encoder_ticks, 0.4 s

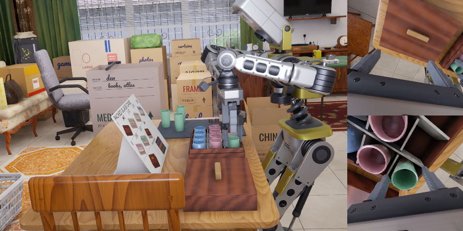R joints 105 -19 -113 89 -75 63 -24, 294 150 846, 1 0 -100, -82 -57 -1, 76. L joints 123 82 -107 97 -84 105 -166, 377 460 1012, 0 0 -100, -3 -100 0, 110. Torso joints 362. Base. Camera 643 1634 1354, -7 -97 -25, -99 9 -6
3239,1837,763,3056,1199,2770,1777,76,3451,2980,827,3153,1097,3243,158,110,362,0,0,2048

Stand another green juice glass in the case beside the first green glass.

3301,1935,817,3136,1232,2814,1756,76,3451,2980,827,3153,1097,3243,158,110,362,0,0,2048
